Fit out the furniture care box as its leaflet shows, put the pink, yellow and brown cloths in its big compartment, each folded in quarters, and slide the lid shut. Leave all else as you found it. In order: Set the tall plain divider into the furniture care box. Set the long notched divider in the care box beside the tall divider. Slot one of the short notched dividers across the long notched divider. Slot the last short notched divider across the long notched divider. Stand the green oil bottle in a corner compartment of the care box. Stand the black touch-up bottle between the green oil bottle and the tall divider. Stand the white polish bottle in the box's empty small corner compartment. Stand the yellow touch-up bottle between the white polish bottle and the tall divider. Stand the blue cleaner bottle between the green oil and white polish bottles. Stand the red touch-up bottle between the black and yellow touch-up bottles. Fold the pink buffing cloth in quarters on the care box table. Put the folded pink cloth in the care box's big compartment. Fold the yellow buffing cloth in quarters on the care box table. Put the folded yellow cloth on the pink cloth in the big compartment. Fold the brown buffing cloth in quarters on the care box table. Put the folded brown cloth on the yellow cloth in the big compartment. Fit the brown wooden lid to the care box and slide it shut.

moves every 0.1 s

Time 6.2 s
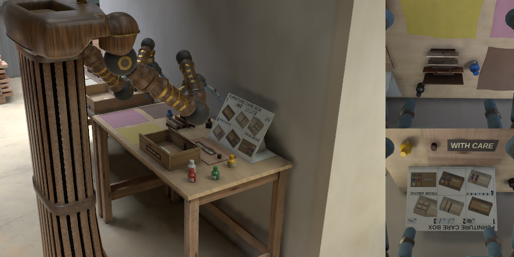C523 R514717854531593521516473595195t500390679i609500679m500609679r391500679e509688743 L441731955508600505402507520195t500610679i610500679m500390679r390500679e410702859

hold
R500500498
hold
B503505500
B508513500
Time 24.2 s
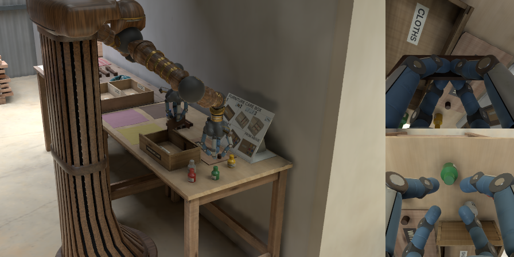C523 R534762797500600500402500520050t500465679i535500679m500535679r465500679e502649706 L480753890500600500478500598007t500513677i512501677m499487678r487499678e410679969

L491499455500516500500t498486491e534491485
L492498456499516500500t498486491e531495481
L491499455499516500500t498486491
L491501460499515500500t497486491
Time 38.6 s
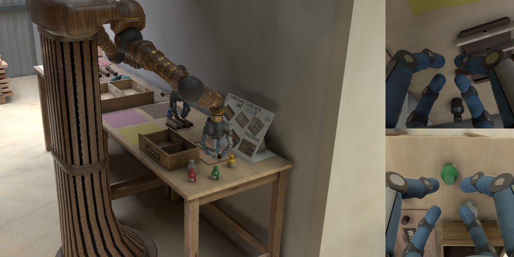C523 R534762797500600500402500520050t500465679i535500679m500535679r465500679e502649706 L483771952500600499412500548027t500523679i524500679m499476678r476500679e383683976

L504507547501482500500e501498501
L504508545501483499500e502499500
L503512533500488499500
L501517520501493499500
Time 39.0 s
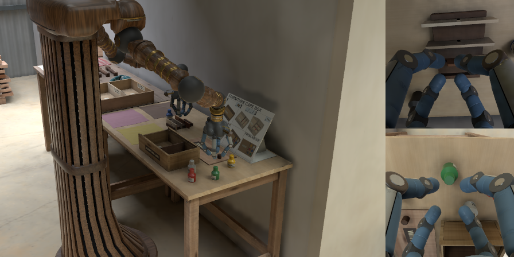C523 R534762797500600500402500520050t500465679i535500679m500535679r465500679e502649706 L485776971500600499403500526027t500523679i524500679m499476678r476500679e383683976

L501519514501496499500
L500518512501497500500
L499510508
hold
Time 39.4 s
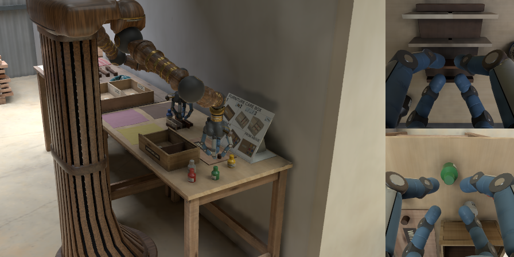C523 R534762797500600500402500520050t500465679i535500679m500535679r465500679e502649706 L485783976500600500402500521027t500523679i524500679m499476678r476500679e384685974

hold
hold
L499502500t500498500i498500501m501502501r503500500
L499505500500499500500t500497499i497500499m501503499r504500498
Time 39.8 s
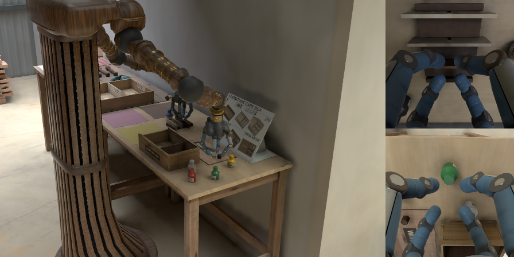C523 R534762797500600500402500520050t500465679i535500679m500535679r465500679e502649706 L485783976500600500402500521027t500523679i524500679m500477679r476500679e384685974

L499507500t500492496i490500495m500509495r511500495
L499506500500500499500t500499500i499500500m500501500r501500500
L499506499t500502501
L499506500
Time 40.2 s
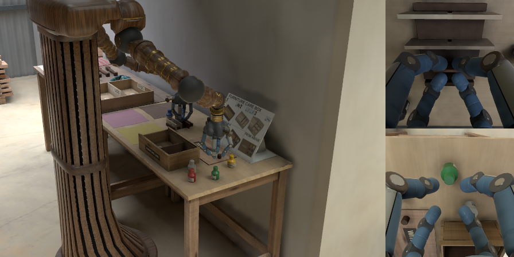C523 R534762797500600500402500520050t500465679i535500679m500535679r465500679e502649706 L486786976500600500402500520020t500520678i520500678m500480678r481500678e385687973

L499506500
L499505500
L499503500
hold
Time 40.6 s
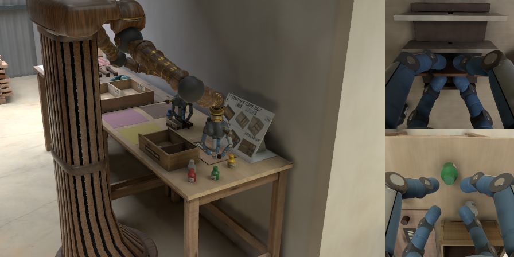C523 R534762797500600500402500520050t500465679i535500679m500535679r465500679e502649706 L486789976500600500402500521023t500521679i521500679m500479679r479500679e385688972

hold
Lt500497500i497500500m500502500r502500500
Lt500495500i495500500m500505500r505500500
Lt500495500i495500500
Lt500495500i495500500m500505500r505500500
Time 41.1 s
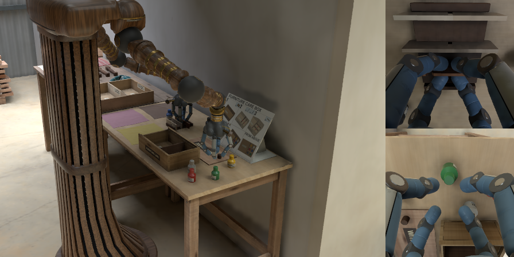C523 R534762797500600500402500520050t500465679i535500679m500535679r465500679e502649706 L486789976500600500402500520014t500516679i517500679m500483679r483500679e385688972

Lt500495500i494500500m500505500r505500500
Lt500500499i494500500m500503500r501500500
Lt500496497i494499496m500506496r506500496
Lt500489494i485499490m501516490r516501490
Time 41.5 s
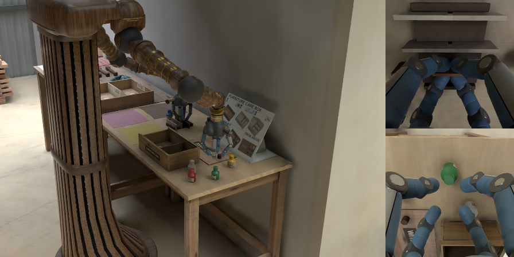C523 R534762797500600500402500520050t500465679i535500679m500535679r465500679e502649706 L486789976500600500402500520009t500514678i513501679m499486679r486499678e385687972

Lt500483490i478498484m501523484r524501484
Lt500484490i477498484m502524484r525502484
Lr524503485
hold
Lr523504485
Li478497485m503523485
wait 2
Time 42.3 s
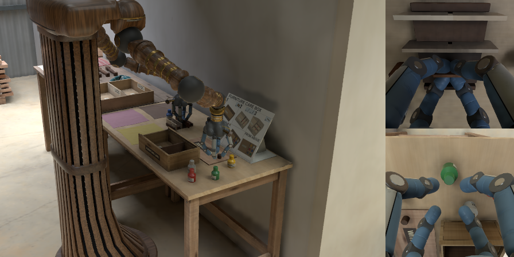C523 R534762797500600500402500520050t500465679i535500679m500535679r465500679e502649706 L486789976500600500402500520005t500512677i511501677m499487677r487498677e385688972

L498495500
L498490500r523505485
L499487500e502494505
L499487500e503493505
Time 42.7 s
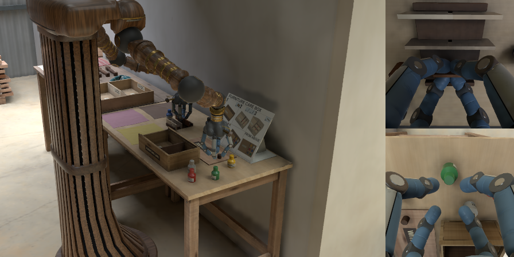C523 R534762797500600500402500520050t500465679i535500679m500535679r465500679e502649706 L486785976501600500402501520005t500512677i511501677m499488677r487498677e384686973

L499483500e501493505
L499479500i478496485m504523485r523506484e500493506
L498477501e500492506
L498477497e500492506
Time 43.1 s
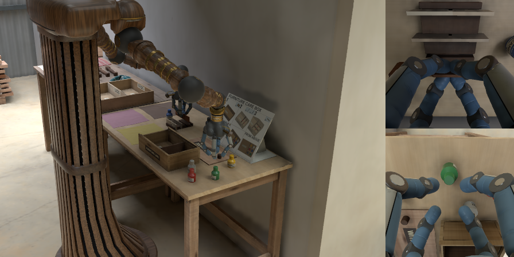C523 R534762797500600500402500520050t500465679i535500679m500535679r465500679e502649706 L486777976501600500402501520005t500512677i511501677m499488677r487498677e383683976

L497478482500504500500
L496481466500509501500t499485491i478495485r523507485
L496481458500511501500
L496481457499512500500
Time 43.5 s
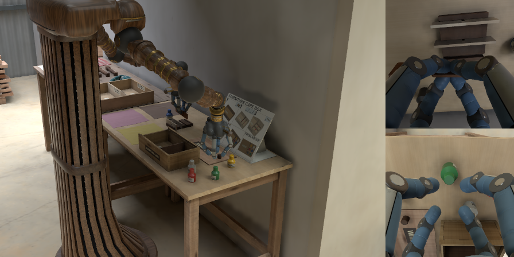C523 R534761797500600500402500520050t500465679i535500679m500535679r465500679e502649706 L485768964500600501405500531005t500512677i511501677m499488677r487498677e382682977

L496481457499512500500
L496483458500511501500i478494485m505522485r523508484e511495501
L497489457500512501500e515496499
L497496457499513501500e515500496
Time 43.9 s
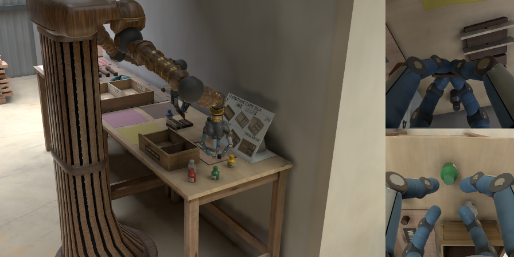C523 R534762797500600500402500520050t500465679i535500679m500535679r465500679e502649706 L484761945500600501412500547005t500512677i511501677m499488677r487499677e385680977

L497499456499513500500e516502494
L497499456499513500500
L497499457499513500500t499485490r523509484
L498499457499513500500
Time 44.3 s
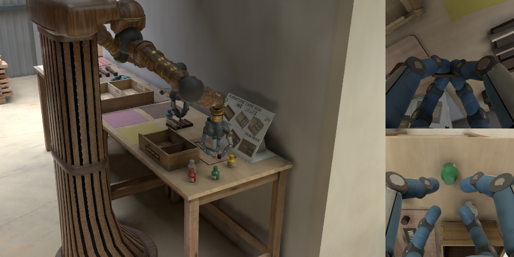C523 R534762797500600500402500520050t500465679i535500679m500535679r465500679e502649706 L484761925500600500423500564005t500512677i511501677m499488677r487499677e392682974

L498499456500514500500
L497499456500514500500
L497499457499513500500t499485491i479493486m506522486r523510485
L497499457499513500500e525500487
